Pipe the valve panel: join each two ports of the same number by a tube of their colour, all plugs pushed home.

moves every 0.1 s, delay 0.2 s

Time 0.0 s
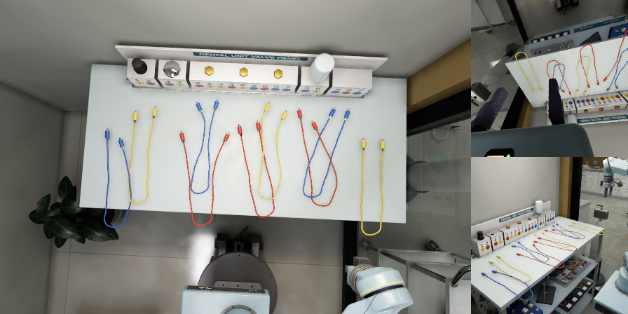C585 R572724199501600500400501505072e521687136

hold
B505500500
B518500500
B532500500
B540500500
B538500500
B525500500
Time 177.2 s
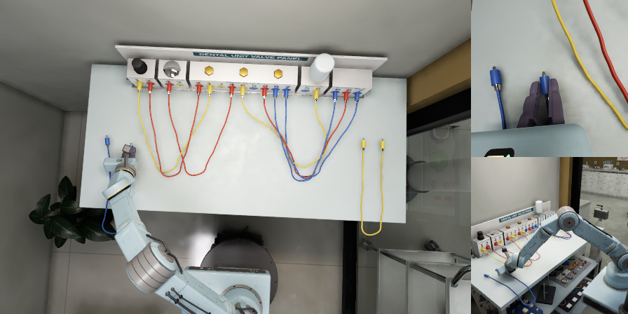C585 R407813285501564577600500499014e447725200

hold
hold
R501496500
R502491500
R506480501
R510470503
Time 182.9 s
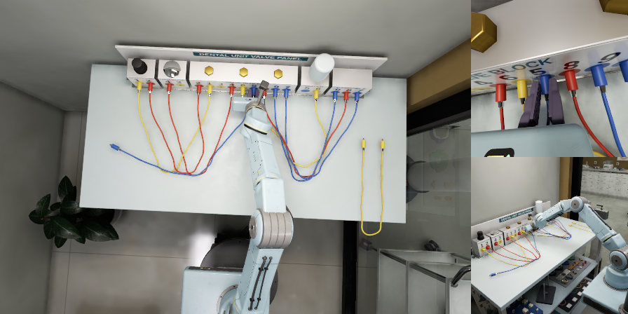C585 R517803334504565576600500495013e522730224

hold
R499501500499500500512
hold
hold
hold
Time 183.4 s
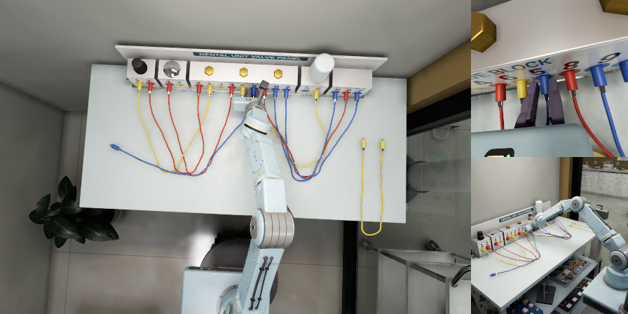C585 R517803334504565576600500495022e523731223

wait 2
R499498499
R499495497500499500500
R498488494501498500500
R495482491501497500500
R487482487500495500500
R480486484500493500500
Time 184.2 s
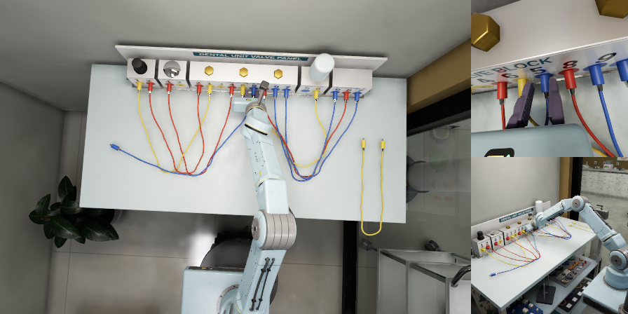C585 R517801333503565576600499496026e524729222

R468492483500492500500
R461497483500493500500
R463500486499494500500
R469500489499495500500
R475501490500496500500e474492496
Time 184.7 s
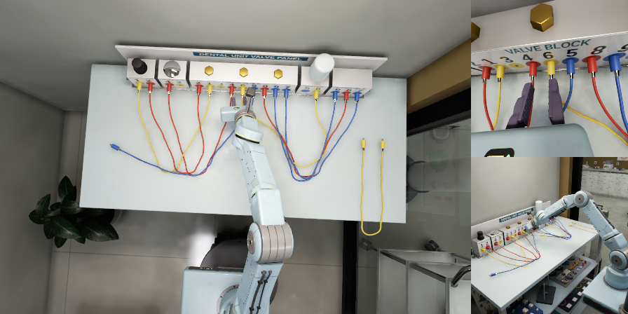C585 R504794325494565576600500508026e519720216

R470501490500496500500e478493496
R468502488500496500500e495497498
R470502489500496501500e505499499
R465501488500495501500e502500500
R457501485500494500500e497499500
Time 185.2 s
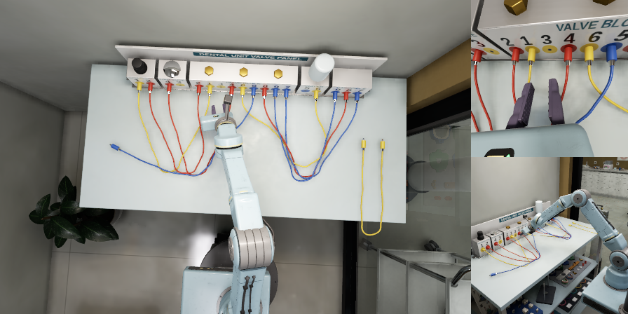C585 R487795319488565575599499517026e510716214

R452501483500492500500e494499500
R450502482500490500500
R451502483500489500500
R451502483500487500500
R451501483500486500500
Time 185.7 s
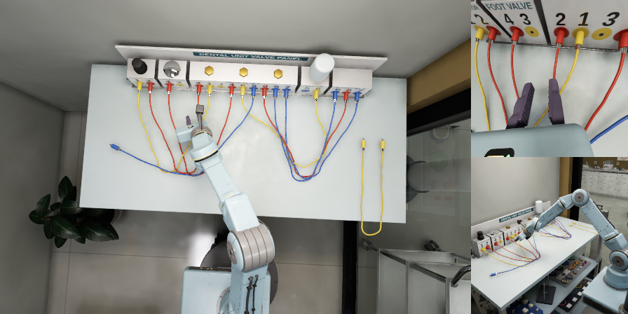C585 R464795311477564573596500530026e508716214

R450501482500484500500
R452502482500483500500
R453502482500482500500
R452501482500482501500
R452501482500482501500
